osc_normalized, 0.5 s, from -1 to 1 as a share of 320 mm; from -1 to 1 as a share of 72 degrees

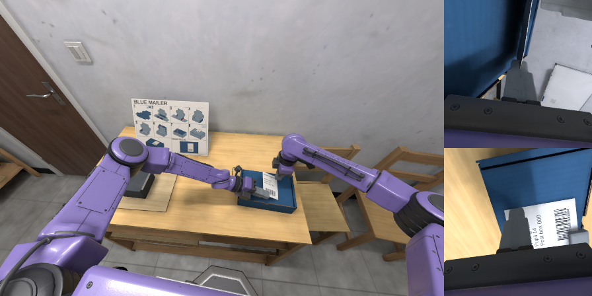R 547 -177 110, 0 0 -100, -100 0 0, 0. L 459 -121 99, 1 -92 -39, -3 -39 92, 0. Base. Head 9 48. Camera 128 12 732, 66 10 -74, 16 -99 0

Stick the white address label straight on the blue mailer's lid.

[0.000, 0.004, -0.013, 0.000, 0.000, 0.000, 1.00, -0.003, -0.001, -0.003, 0.000, 0.000, 0.000, 1.00, 0.000, 0.000, 0.000, 0.000, 0.000]
